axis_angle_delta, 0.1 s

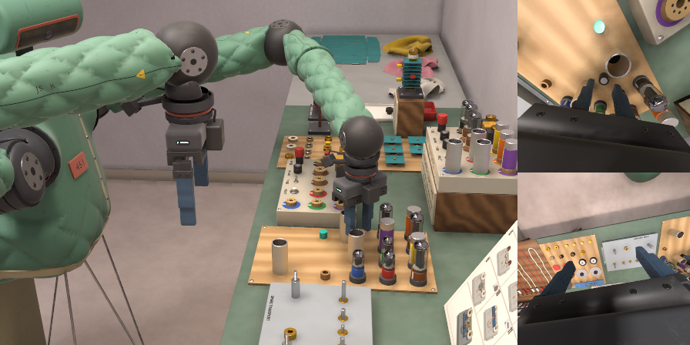R 508 -539 347, 0 0 -100, 0 100 0, 110. L 772 -113 56, 0 0 -100, 80 60 0, 34. Base. Camera 676 -1408 793, -8 90 -42, 100 7 -3

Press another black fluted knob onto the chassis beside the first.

right position: 0.0 0.0 0.0
left position: 0.1 0.0 -3.3; rotation: 0.39 -0.90 -0.18 0.1
base: 0.0 0.0 0.0
